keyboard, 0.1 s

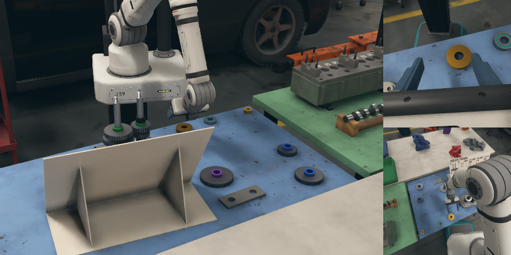R -19 809 1565, -26 67 70, 94 1 34, 73. Base. Camera 902, 1 48 88, 100 -2 0

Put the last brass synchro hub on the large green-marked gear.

> d2 f9 w8 e3
